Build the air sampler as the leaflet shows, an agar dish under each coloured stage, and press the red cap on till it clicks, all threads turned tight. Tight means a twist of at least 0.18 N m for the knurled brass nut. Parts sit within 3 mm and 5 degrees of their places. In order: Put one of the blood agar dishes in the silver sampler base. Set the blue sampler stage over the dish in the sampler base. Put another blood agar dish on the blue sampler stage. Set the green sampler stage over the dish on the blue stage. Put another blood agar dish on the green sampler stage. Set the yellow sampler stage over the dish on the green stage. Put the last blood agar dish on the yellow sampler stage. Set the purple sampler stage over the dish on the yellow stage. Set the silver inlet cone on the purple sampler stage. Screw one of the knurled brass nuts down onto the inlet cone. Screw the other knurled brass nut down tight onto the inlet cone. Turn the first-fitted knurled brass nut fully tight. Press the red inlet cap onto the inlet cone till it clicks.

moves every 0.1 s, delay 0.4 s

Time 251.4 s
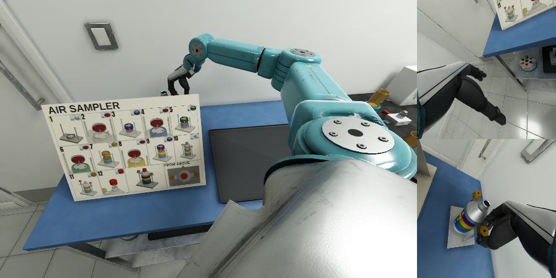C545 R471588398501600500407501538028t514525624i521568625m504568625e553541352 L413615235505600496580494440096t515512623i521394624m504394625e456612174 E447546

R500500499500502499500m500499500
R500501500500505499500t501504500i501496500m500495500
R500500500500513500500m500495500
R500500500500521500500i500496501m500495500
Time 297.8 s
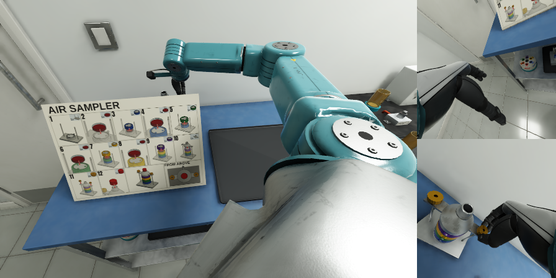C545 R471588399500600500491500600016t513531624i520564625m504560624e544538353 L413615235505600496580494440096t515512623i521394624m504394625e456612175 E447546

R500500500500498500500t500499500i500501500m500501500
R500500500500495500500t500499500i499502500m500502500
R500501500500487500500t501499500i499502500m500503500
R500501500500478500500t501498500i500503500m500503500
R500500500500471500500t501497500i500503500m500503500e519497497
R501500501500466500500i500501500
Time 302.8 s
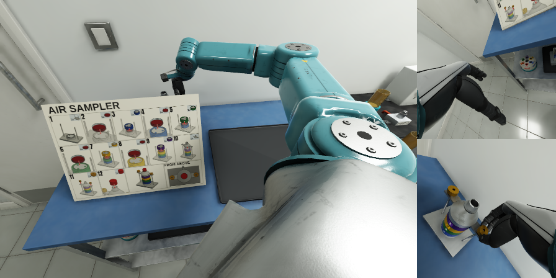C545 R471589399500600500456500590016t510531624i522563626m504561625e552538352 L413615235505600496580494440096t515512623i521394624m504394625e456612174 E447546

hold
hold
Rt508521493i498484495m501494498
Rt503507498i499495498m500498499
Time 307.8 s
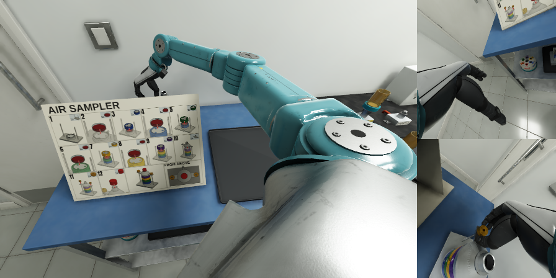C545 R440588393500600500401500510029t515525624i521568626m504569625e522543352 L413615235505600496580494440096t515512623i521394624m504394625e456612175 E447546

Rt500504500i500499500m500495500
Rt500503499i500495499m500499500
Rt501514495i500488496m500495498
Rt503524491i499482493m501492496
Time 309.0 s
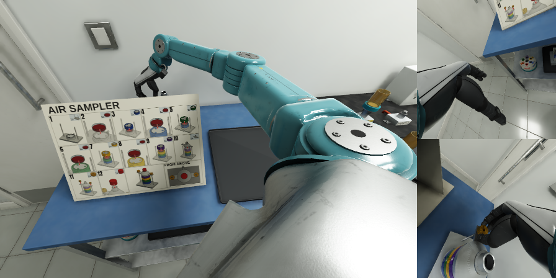C545 R440589393500600500401500510017t515530624i521564625m504561624e522543351 L413615235505600496580494440096t515512623i521394624m504394625e456612175 E447546

hold
Rt506520494i499485495
Rt506522492i499483494m501495498
R500500500t507525491i498481493m501494498
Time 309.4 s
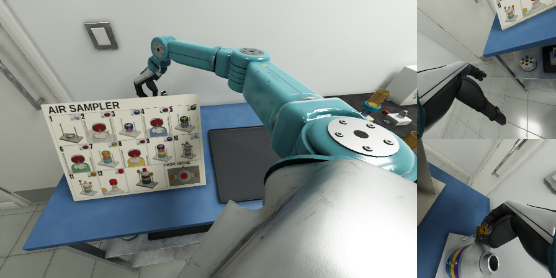C545 R441589393501600500404501528017t513531623i522564625m504561624e525541352 L413615235505600496580494440096t515512623i521394624m504394625e456612175 E447546

Rt507526490m501493497
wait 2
R500500500500512500500
R500499500500522500500
R500499500500517501500t509526490
hold
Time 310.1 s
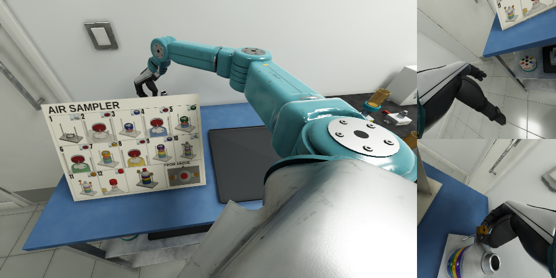C545 R441589393500600500405500530016t513531624i521564625m504561624e526541352 L413615235505600496580494440096t515512623i521394624m504394625e456612175 E447546

hold
hold
Rt511526490i499481493
hold
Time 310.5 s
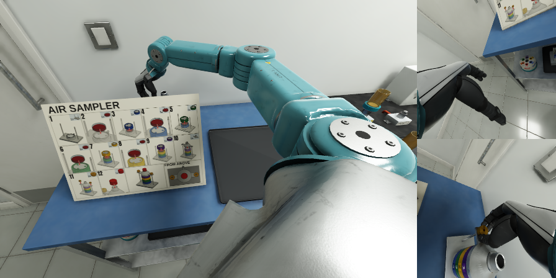C545 R441588393500600500413500549016t511531623i521563625m505561624e528540353 L413615235505600496580494440096t515512623i521394624m504394625e456612175 E447546

hold
R500500500500512499500
R500500500500522500500t511527490m500493498
R500499500500517500500
R500499500500507500500
Rt512527489i498480492
hold
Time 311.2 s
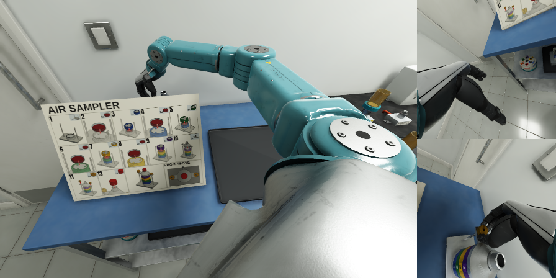C545 R441589393500600500416500554016t512531624i522563625m505561624e528539353 L413615235505600496580494440096t515512623i521394624m504394625e456612174 E447546

hold
R500500500500512500500
R500500500500522500500
R499500500500517500500
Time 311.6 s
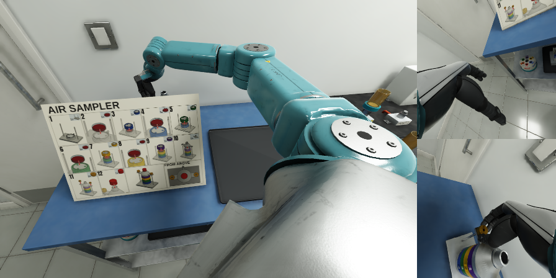C545 R441588393500600500425500566016t513531624i522563625m504560625e528539353 L413615235505600496580494440096t515512623i521394624m504394625e456612175 E447546

Re497495499
Rt512527489
hold
hold
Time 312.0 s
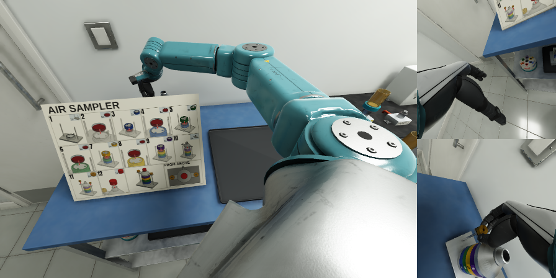C545 R441588393500600500436500577016t514531624i522563625m504560625e526538353 L413615235505600496580494440096t515512623i521394624m504394625e456612175 E447546

R499500500500513500500
R499500500500522500500t513528488m500495497
R499500499500517500500
hold
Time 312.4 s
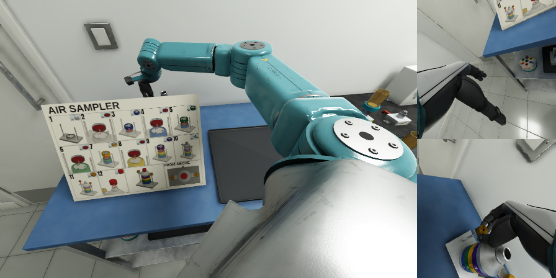C545 R441589393500600500440500580016t514531624i522563625m504560625e526537352 L413615235505600496580494440096t515512623i521394624m504394625e456612175 E447546

hold
R500499501t507527489
hold
Rt504526490
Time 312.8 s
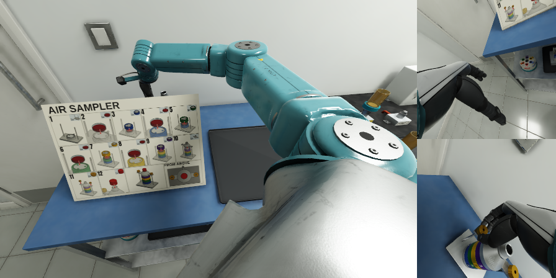C545 R441589393500600500458500591017t514531624i522563625m504560624e523537352 L413615235505600496580494440096t515512623i521394624m504394625e456612175 E447546

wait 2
R500500501500512499500
R500500500500522499500
R501500500500517500500t504527489i498481493
R502500501500507500500
Rt499524490m501491497
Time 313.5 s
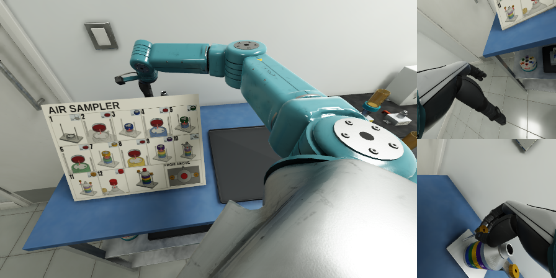C545 R441589393500600500458500591016t520531624i522563625m504561624e522537352 L413615235505600496580494440096t515512623i521394624m504394625e456612174 E447546

hold
Rt498523490
hold
Rt497524490i498483493
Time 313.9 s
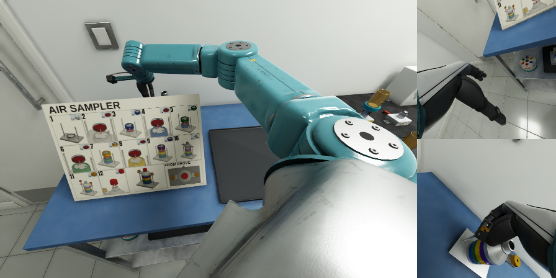C545 R440589393500600500478500598014t523533623i522561625m504562625e518537350 L413615235505600496580494440096t515512623i521394624m504394625e456612174 E447546

hold
R503500501500502499500t496524490
R504500501500508499500
R504500501500513500500
R504500501500510500500
Rt497524491i499484494m501489496
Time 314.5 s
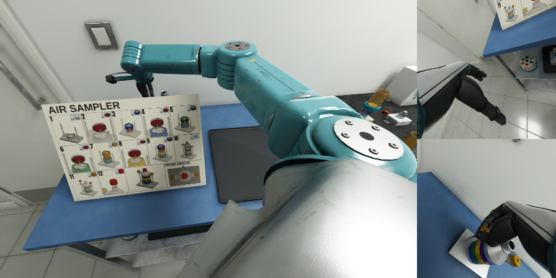C545 R440589393500600500478500598015t522533623i521562625m504562625e517537350 L413615235505600496580494440096t515512623i521394624m504394625e456612174 E447546

hold
R505500501500501499500
hold
hold
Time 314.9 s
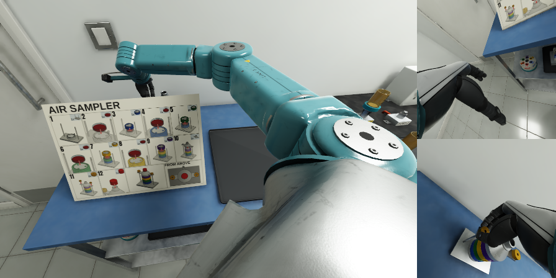C545 R440589393499600500491500600016t519532623i521561625m504564626e514537349 L413615235505600496580494440096t515512623i521394624m504394625e457612174 E447546

Rt498513496i499492497m500494498
R504501501500499500500t500500499i500499500m500499500
R504501501500498500500t500499500i500501500m500501500
R504500501499495499500t500499500i500501500m500502500
R503501501499486499500t499499500i500501500m500503500
R502501500500477500500t499499500i500502500m500503500e520498506
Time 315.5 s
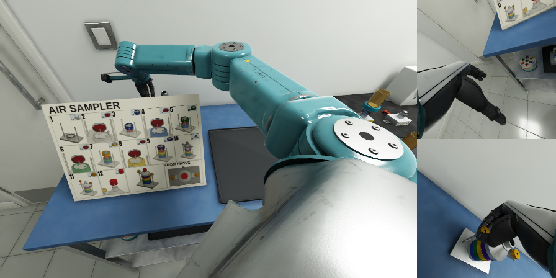C545 R440588393500600500491500600016t519531624i522561625m505564626e514537349 L413615235505600496580494440096t515512623i521394624m504394625e456612174 E447546

R502501500500470500500t498498500i499503500m500503500
R501501500500465500500t498499499i499502499
R500501500500463500500
R500500500500465500500t499499500
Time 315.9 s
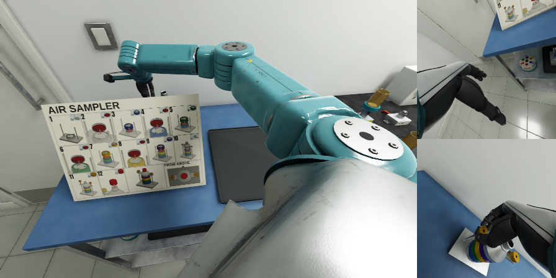C545 R440588393500600500482500598022t520528624i522564626m505566626e516537350 L413615235505600496580494440096t515512623i521394624m504394625e456612175 E447546

R500499500500478500500t498499501i500501501
Rm500499500
R500501500499498500500
Rt499500500
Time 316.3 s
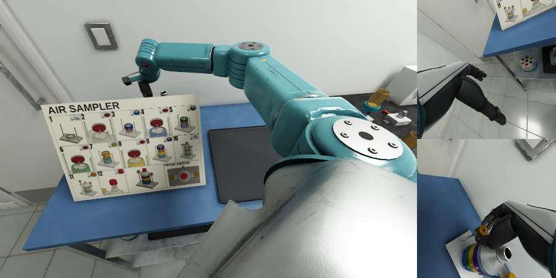C545 R441589393500600500438500578026t518527623i522567625m504569626e526538352 L413615235505600496580494440096t515512623i521394624m504394625e456612174 E447546

R500500500500500500500
hold
hold
Rt499503500i500496500m500496500
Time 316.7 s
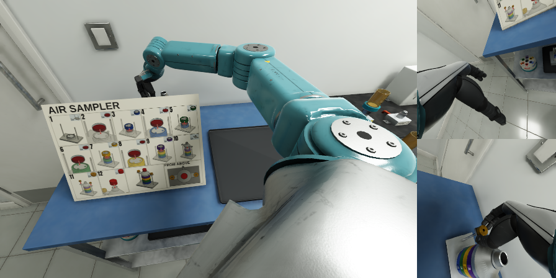C545 R441589393500600500424500565028t516525624i522568626m504568626e528539353 L413615235505600496580494440096t515512623i521394624m504394625e456612174 E447546

Rt499505500i500494500m500494500
Ri500494499m500494499
Rt500501500i499497499
Rt501510497i499491497m500497498
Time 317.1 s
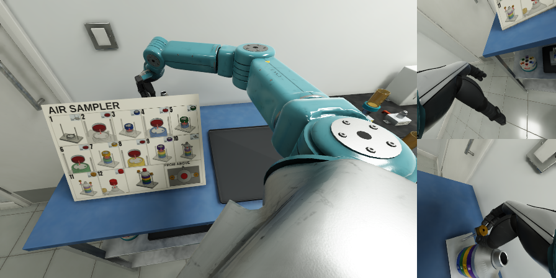C545 R441589393500600500424500565028t516525624i522568626m504568626e527539353 L413615235505600496580494440096t515512623i521394624m504394625e456612174 E447546

Rt502521493i499485495m500494497
Rt503528489i499480492m500492496
Rt502520493i499484495m500495498
Rt502518494i499485495
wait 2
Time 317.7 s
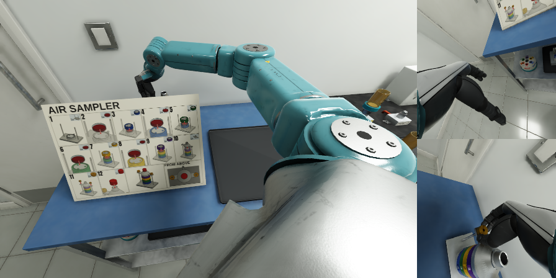C545 R441589393500600500424500565018t515530624i521564626m504561625e527539353 L413615235505600496580494440096t515512623i521394624m504394625e456612174 E447546

R500500500500512500500
R500500500500522500500
R500499500500516500500
R500499500500506500500
hold
Rt506521493i498484494
Rt507523492i498482494m500494498
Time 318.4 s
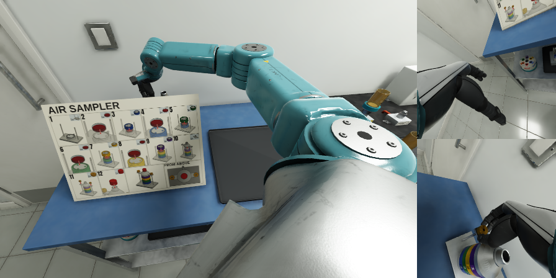C545 R441589393500600500435500576017t513530624i522564625m504561624e526539352 L413615235505600496580494440096t515512623i521394624m504394625e456612174 E447546

Rt507526490i499480493
hold
hold
R500500500500512500500t506519494i497485495m501497499e494495499
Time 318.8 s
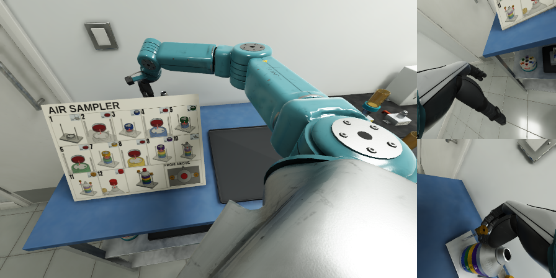C545 R441589393500600500439500579017t512531624i521564625m504561624e526538352 L413615235505600496580494440096t515512623i521394624m504394625e456612174 E447546

R500500500500521500500t506518494m501498499
R500500500500516500500t507519494
R500500500t508522492i499483494m500495498
Rt509525491i499481493
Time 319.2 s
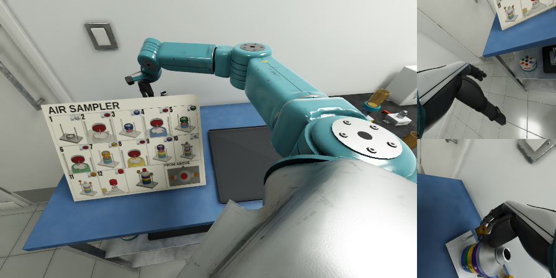C545 R441589393500600500441500580016t513531624i523563626m504559624e526538352 L413615235505600496580494440096t515512623i521394624m504394625e456612174 E447546

Rt509526490m500494498
Rt510526490i498480492
Rm500495498
R500500500500501500500
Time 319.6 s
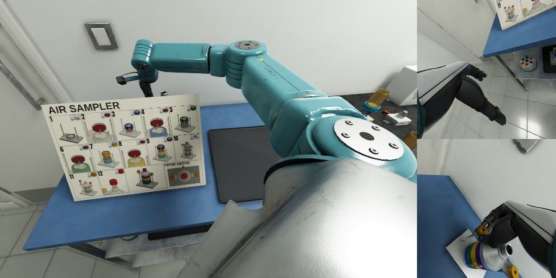C545 R441589393500600500456500590016t512531624i522563626m504560624e523537352 L413615235505600496580494440096t515512623i521394624m504394625e456612174 E447546

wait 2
R500500499500512500500
R500500499500521500500
R500500500500517499500t512526490
hold
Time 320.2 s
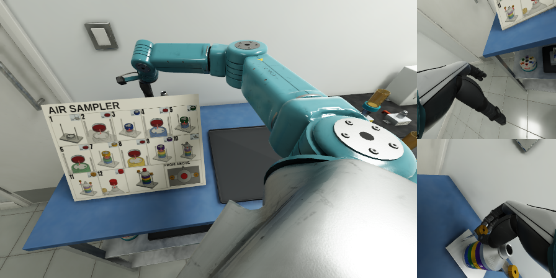C545 R441589393500600500456500590016t512531624i522563625m504559624e523537352 L413615235505600496580494440096t515512623i521394624m504394625e456612174 E447546

R500499500
Rt515526489
Rm500499500
hold
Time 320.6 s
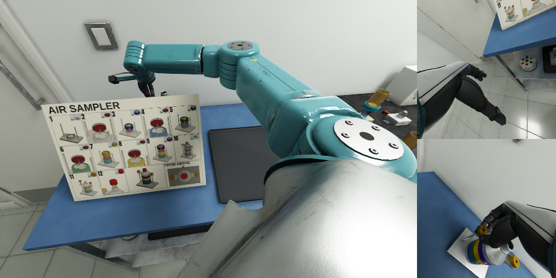C545 R441589393500600500476500597015t510531623i522563625m504560625e519537351 L413615235505600496580494440096t515512623i521394624m504394625e456612174 E447546

Ri499479492m500501501
hold
Rt509520493i498484494
Rt503507498i498494498
R496500499500498501500t500499500i499500500
R497500499500497501500i500501500m500501500
R498499499500494500500t501499500i500502500m500502500
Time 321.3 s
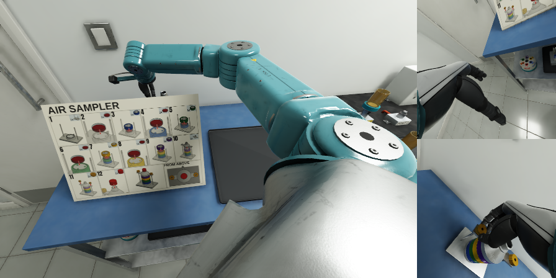C545 R441589394501600500477500597014t513532623i523564626m504557624e518537351 L413615235505600496580494440096t515512623i521394624m504394625e456612174 E447546

R498500499500486500500t502499500i500502500m500503500
R498500499500478500500t502496500i500504500m500507500
R499500500500470500500t503496500m500509500
R500500501499465500500t503497501i500501500m500509501e517500503
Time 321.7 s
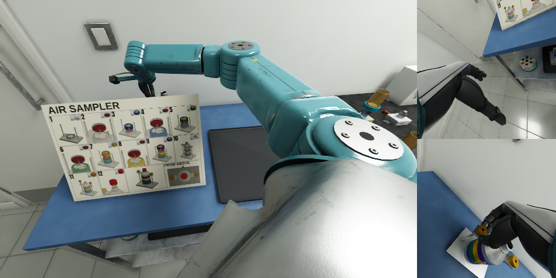C545 R441589393500600500474500596017t511529623i521566626m504558624e519537351 L413615235505600496580494440096t515512623i521394624m504394625e456612174 E447546

R500500501499463500500t502499501i500499500m500504501
R500499501500466501500t501501501
R500500501501478501500t500501500m500499500
R500500500
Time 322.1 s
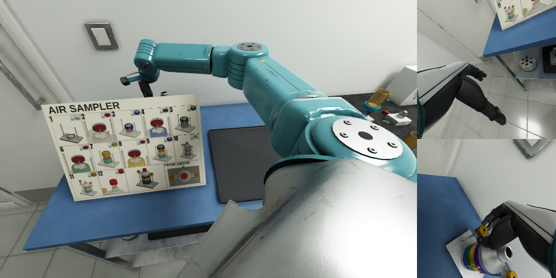C545 R441589393501600500441500581028t514526624i521570626m504566624e524538352 L413615235505600496580494440096t515512623i521394624m504394625e456612174 E447546

hold
hold
R500500500
hold
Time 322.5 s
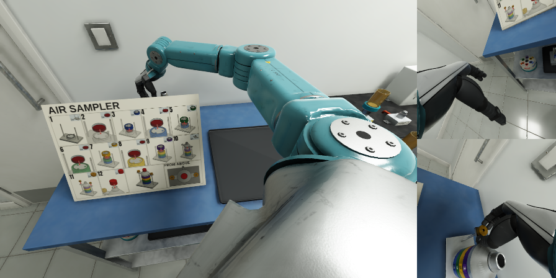C545 R440589394500600500415500552028t515526624i521568626m504568625e528539353 L413615235505600496580494440096t515512623i521394624m504394625e456612174 E447546

Rt500502500i500496500m500498500
Rt500508500i500494500m500492500
Rt500504500i500494499m500495500
Rt500499500i500498499m500495500
Rt501505499i500495499m500499500
Rt502517495i499488497m500496498
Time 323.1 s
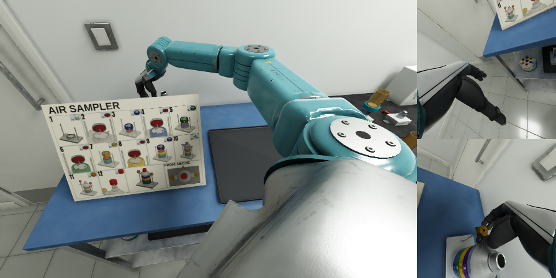C545 R440589393500600500415500552025t515527624i521566626m504567625e528539353 L413615235505600496580494440096t515512623i521394624m504394625e456612174 E447546

Rt503527491i499482494m501493497
Rt503529489i499480493m501492497
Ri499480492
hold
Rt503521493i498484495m500495498
Rt503520493i498485495
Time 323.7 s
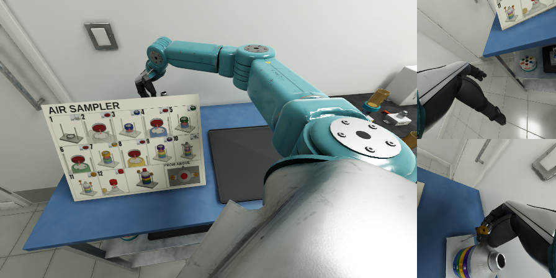C545 R440589393500600500415500552017t514530624i522564626m504561625e528539353 L413615235505600496580494440096t515512623i521394624m504394625e456612174 E447546

hold
R500500500499502500500t504520493
R500500500499511500500
R500500500500520500500
R500500500501516500500t504523492i499483494
Rt505523492m500494497
Rt506526491i499482494m500492497
Rt507529489i498481492m500491496
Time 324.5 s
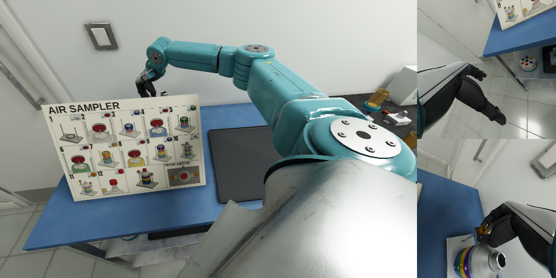C545 R440589393500600499418500557017t514530624i521564626m504561625e528539353 L413615235505600496580494440096t515512623i521394624m504394625e456612174 E447546

hold
hold
R501500501500512499500i499481493
R501500501500522500500e492494499
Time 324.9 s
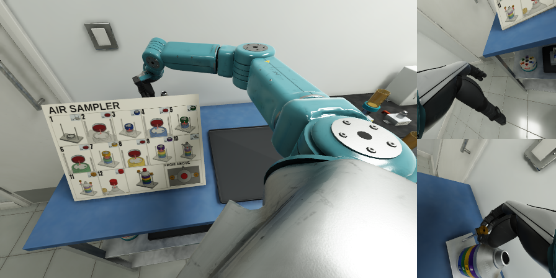C545 R440589393500600500427499568017t513530624i522563626m504561625e527539353 L413615235505600496580494440096t515512623i521394624m504394625e456612174 E447546

R501500501500517500500
R502500501500507500500
Rt511529489
hold
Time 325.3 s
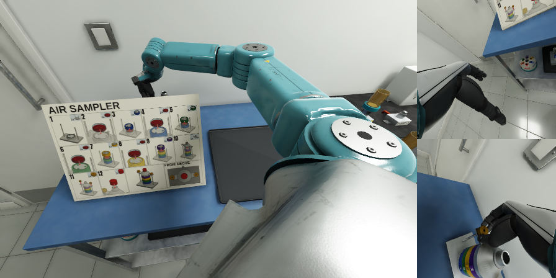C545 R440589393500600500431500573017t513530624i521563625m504561625e527538353 L413615235505600496580494440096t515512623i521394624m504394625e456612174 E447546

hold
R502500501500512499500
R502500501500522499500t512528489
R501500501500517500500
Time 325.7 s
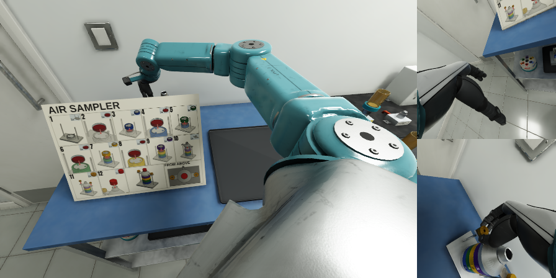C545 R440589393500600500443500582016t511531624i522562625m503562625e525537352 L413615235505600496580494440096t515512623i521394624m504394625e456612174 E447546

Rt512528489i498480492m501494498
hold
hold
Rt513528488
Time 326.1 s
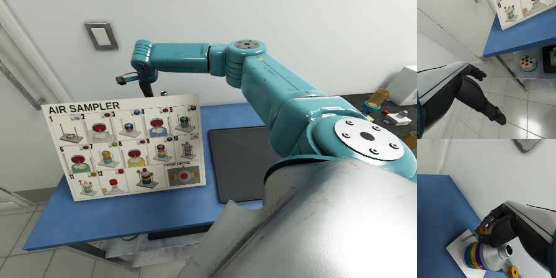C545 R441589393500600500459500591015t511531624i522563626m504559624e523537352 L413615235505600496580494440096t515512623i521394624m504394625e456612174 E447546

R500500500500501500500
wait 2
Rt507515496i498489497m500497499
Rt500500501i500499500m500499500
Rt500499500i500501500m500501500
Rt501499500i500502500m500502500
Rt501499499m500502499
Rt501498500i500503500m500503500
Rt502492499i499507499m500510500
Rt503488500i499512499m500515501
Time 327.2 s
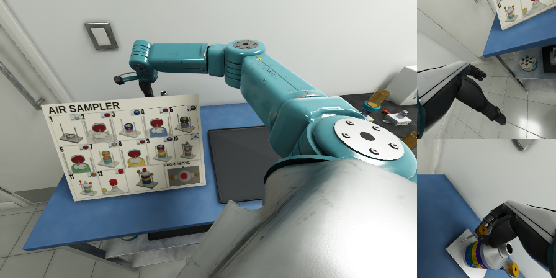C545 R441589393500600500461500592018t510529624i523564626m504560625e522537352 L413615235505600496580494440096t515512623i521394624m504394625e456612174 E447546

R500500500i499509500
Ri499505500
Rt501498500
hold
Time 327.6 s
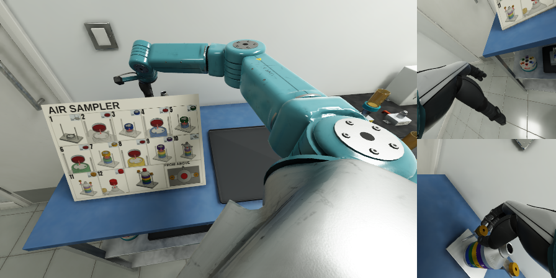C545 R441589393500600500461500592026t512526624i523568626m504565625e522537352 L413615235505600496580494440096t515512623i521394624m504394625e456612174 E447546

R500494500
R500485500
R500476500
R500471500
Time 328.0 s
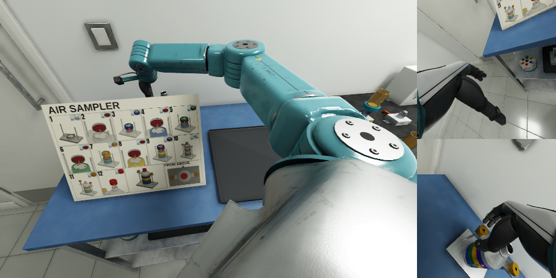C545 R441589393500600500461500592046t514516624i521577625m504577625e522537352 L413615235505600496580494440096t515512623i521394624m504394625e456612174 E447546

R506470498
R515474494500499499500
R529481489500496499500e533490504
R541492483499492500500
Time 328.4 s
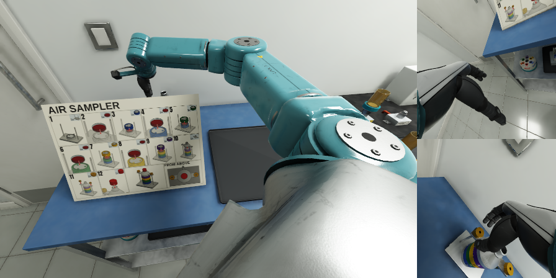C545 R441583393500600500461500592046t514516624i521577625m504577625e522535352 L413615235505600496580494440096t515512623i521394624m504394625e456612174 E447546

R547501481499488500500
R547507482499484500500
R544510482499481500500
R543511483500480500500
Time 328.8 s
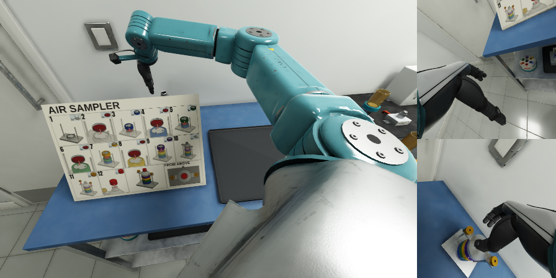C545 R447572391500600501459500591046t515516624i521577625m504577625e529530353 L413615235505600496580494440096t515512623i521394624m504394625e456612174 E447546

R542511483500480500500
R542511484499481499500
R541510484499481499500
R541510484499481500500
